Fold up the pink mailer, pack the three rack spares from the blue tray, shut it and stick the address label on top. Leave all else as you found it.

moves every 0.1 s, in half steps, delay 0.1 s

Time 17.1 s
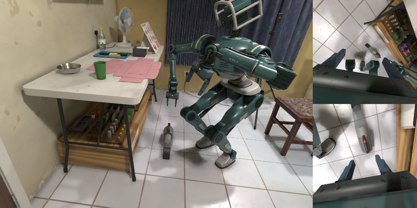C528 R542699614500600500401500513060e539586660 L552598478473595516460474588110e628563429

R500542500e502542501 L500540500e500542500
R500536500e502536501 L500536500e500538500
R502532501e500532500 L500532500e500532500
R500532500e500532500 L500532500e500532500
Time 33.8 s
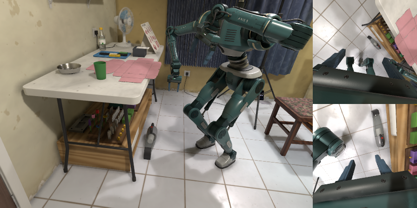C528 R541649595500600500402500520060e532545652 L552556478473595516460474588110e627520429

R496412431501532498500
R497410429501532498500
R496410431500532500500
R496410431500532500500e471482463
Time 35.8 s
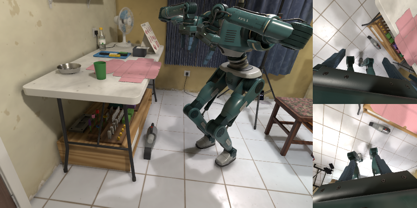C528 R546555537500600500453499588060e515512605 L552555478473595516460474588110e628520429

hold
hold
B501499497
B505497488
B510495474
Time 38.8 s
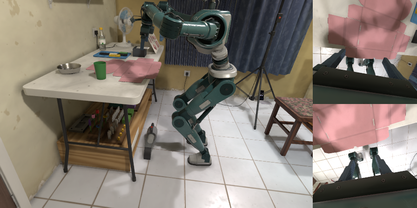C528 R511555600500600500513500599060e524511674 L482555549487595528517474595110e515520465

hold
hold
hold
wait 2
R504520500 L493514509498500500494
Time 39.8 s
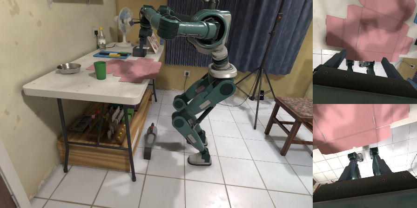C528 R513566600500600501513499599060e524518675 L478564554487596523516479596104e508523473

R516602500 L460576549486496500500
R516602502500504500500 L460578551486496500500
R516596502e502548502 L460580553484496500500e464520583
R514578500e502536502 L460578551486498502500e470520582
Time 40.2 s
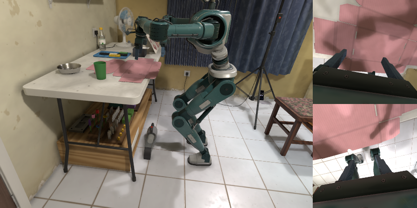C528 R517588600500600501516499599060e524530675 L469580565487598512513490599104e500528490

R510554499498502500500 L463572547486498502500
R506528499 L470558536490498501500
L479540527492498501500
R500500500 L488520514
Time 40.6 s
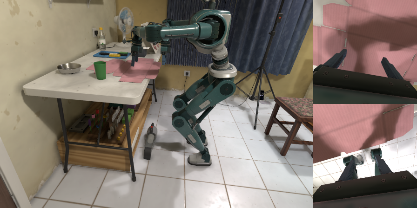C528 R519598600500600500517500598060e524534675 L463594574487599503512499599104e496532504

hold
hold
hold
hold
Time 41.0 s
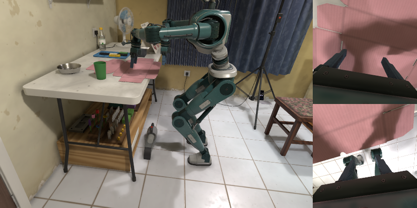C528 R519598600500600500517500599060e524534675 L462596575486599501512500599104e496533505

R498510500501498510500 L500510500
R494522501505494522500 L500520500
R490536501506494532500 L498532500
R488544501507494537500 L498538500
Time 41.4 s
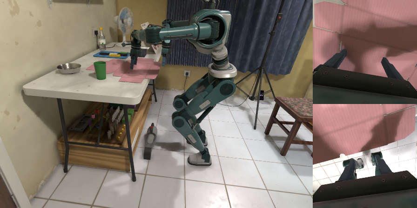C528 R517602600486599502514500599060e524536674 L461600575486599501512500599104e496535505

R484546502507496541500 L498538500
R480540502505498542500 L500532500
R482532500502498534500 L500526500
R482524502503500526500 L500530500
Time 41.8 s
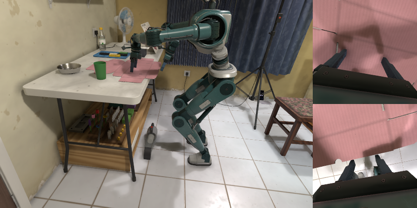C528 R514610601459591505512500599060e523542670 L461604575486599501512500599104e497537506

R488514501502500514500 L500532500
R494504501e497500494
R496500500500500500500e496492498
hold
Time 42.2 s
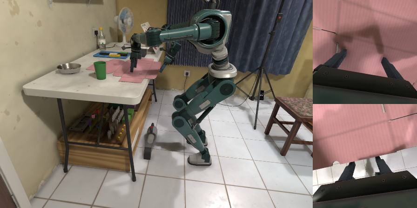C528 R513612601453588505512500599060e522544669 L461604575486599501512500599104e497537506

hold
R498502500
hold
R496502500
hold
R496502500
hold
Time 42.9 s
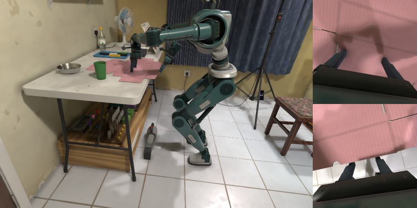C528 R512612601453588506512500599060e522543669 L461604575486599501512500599104e497537506

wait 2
R492496501500500504500 L500528500
R486490502501500508500
R486478502501500508500 L500526500
R486466502501500510500
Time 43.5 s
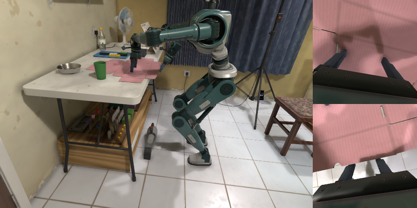C528 R511610601450586506512500599060e522543669 L461604575486599501512500599104e497537506

R482456502501500512500
R480450502501500512500
R474444501499500508500e497462504
R466440502498502504500e497452510
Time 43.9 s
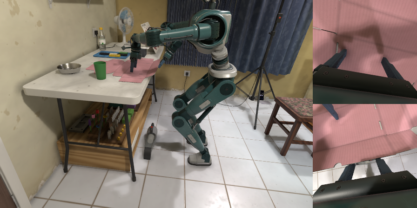C528 R509602601444583507511499599060e521540669 L461604575486599501511500599104e497537506

R458444503 Le500506502
R454454504
R444466505498500502500
R431476508
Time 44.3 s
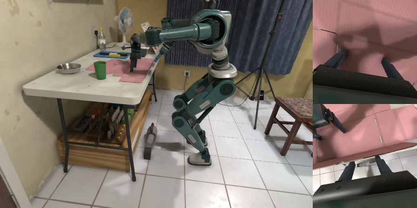C528 R499591602444582507511500599060e522530672 L461604576485599501511500599104e496537506

R423494511
R423510509
R431524508e500504500
R443534509e497506494
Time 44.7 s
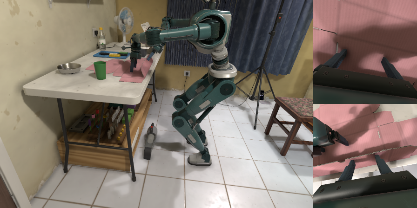C528 R487591604443582506511500599060e523529673 L461604576485599501511500599104e496537506

R455534508e497510494
R465534506e500520498
R472536505e497518492
R479542507
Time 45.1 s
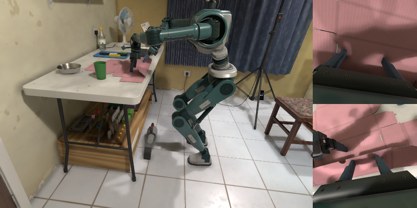C528 R479596604442581505511502599059e523531673 L460604575484599501510500599104e496537506

R481544506
R481548506
hold
hold
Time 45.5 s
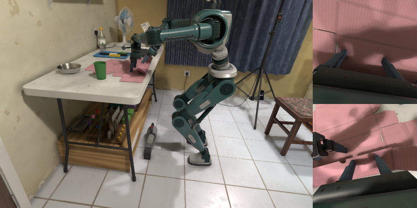C528 R478597604442581505511502599059e523532673 L460604575484599501511500599104e496537506

hold
hold
R487538506
hold
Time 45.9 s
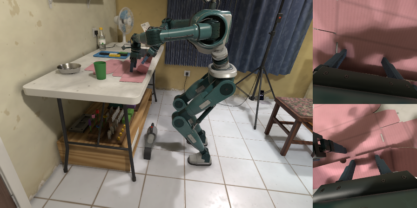C528 R477599604442581505511501599059e522532673 L460604575484599501511500599104e496537506

hold
hold
hold
hold
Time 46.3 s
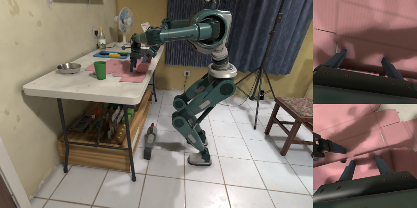C528 R477599604442581506511501599059e522533672 L460604575484599501511500599104e496537506

hold
hold
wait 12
R493524505
R498516504
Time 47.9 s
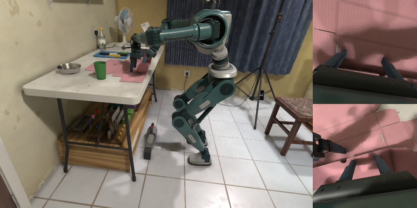C528 R477599604442581506511501599059e522533672 L460604575484599501511500599104e496537506

R504506503
R514492502
R526478501
R538472497
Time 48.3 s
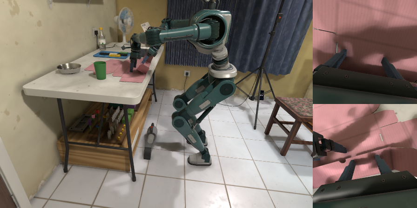C528 R480595605443582506512501599060e523531673 L460604575485599501511500599104e496537506

R542470497
R546472496500502496500e500482500
R544472501497504494500e502480502
R542464511492512483500e510476517
